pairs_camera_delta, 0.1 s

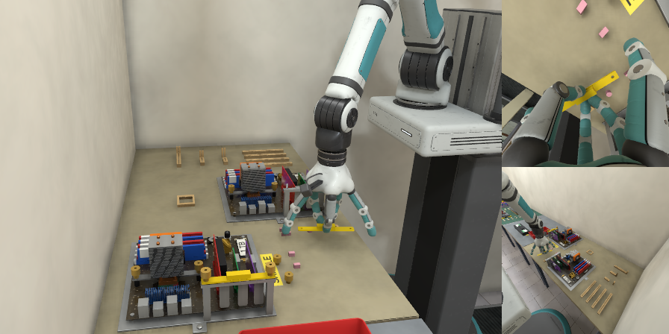R 167 127 978, -1 93 38, 4 -38 93, 9, tips 0 -13 146, 89 -29 145, 7 10 146, -7 10 145, -95 -31 142. Base. Camera 1332, 1 -93 -38

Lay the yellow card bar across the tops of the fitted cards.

position x=-2 y=-46 z=-8 rotation rx=+0.1 ry=-2.8 rz=-1.2 grip=-9 thumb thumb_x=+0 thumb_y=+12 thumb_z=-7 index index_x=+0 index_y=+0 index_z=+0 middle middle_x=-5 middle_y=-9 middle_z=-6 ring ring_x=+5 ring_y=-8 ring_z=-5 little little_x=+4 little_y=+1 little_z=+2
